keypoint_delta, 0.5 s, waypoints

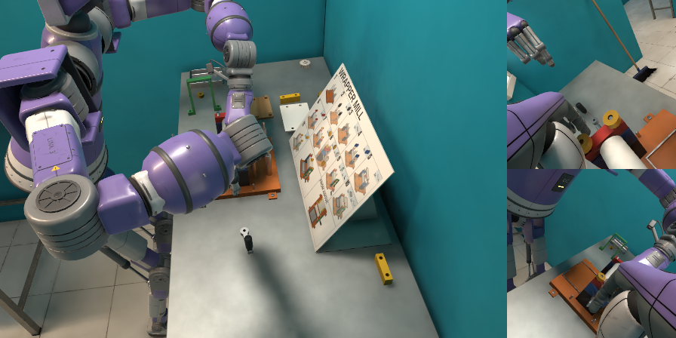R -96 645 601, 0 100 0, -35 0 94, 26, tips 15 19 124, 15 75 125, 7 43 74, -10 40 66. L -94 720 816, 0 100 0, 8 0 100, 42, tips 15 -10 125, 14 -89 125, 7 -43 74, -10 -40 66. Base. Camera 878, -5 71 70, 100 7 0

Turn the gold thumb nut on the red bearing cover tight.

R500500501502500495499500503t500500500i500499500m500500500r500501499 L521501522499499497499500506t501501500i502507500m500500500r499500499 B500500500
